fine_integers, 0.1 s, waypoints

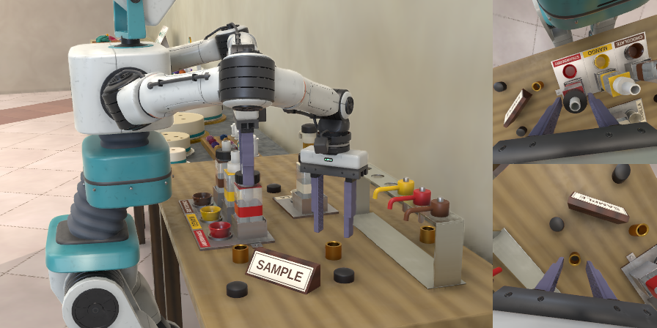R 437 -305 885, 0 0 -100, -70 71 0, 56. L 298 -131 965, 0 0 -100, 16 99 0, 65. Base. Camera -25 -1520 1364, 22 94 -25, 97 -23 -3
43675,-30509,88471,-11879,29083,-32,5560,29790,-13092,96495,2444,31282,-21,6482,0,0,0

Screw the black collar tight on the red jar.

43707,-30512,88453,-11880,29082,-34,5560,29744,-13068,96493,2473,31280,-22,2677,4,0,0
